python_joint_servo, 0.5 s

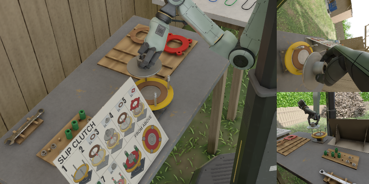R joints -58 6 124 48 -105 -99, 180 449 217, 12 55 -82, -98 20 -1, 44, tips 22 24 149, 31 88 150, 8 87 149, -13 52 67. Torso joints 736. Base. Camera -979 540 1149, 72 -3 -69, -11 -99 -6
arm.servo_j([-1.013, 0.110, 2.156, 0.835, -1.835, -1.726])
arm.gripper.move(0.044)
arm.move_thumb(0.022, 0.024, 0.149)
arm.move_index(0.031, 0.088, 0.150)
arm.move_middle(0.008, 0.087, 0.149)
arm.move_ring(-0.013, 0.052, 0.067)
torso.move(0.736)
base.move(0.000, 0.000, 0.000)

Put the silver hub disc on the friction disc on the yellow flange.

arm.servo_j([-1.097, 0.084, 2.180, 0.886, -1.894, -1.757])
arm.gripper.move(0.030)
arm.move_thumb(0.022, 0.069, 0.132)
arm.move_index(0.028, 0.063, 0.143)
arm.move_middle(0.007, 0.066, 0.142)
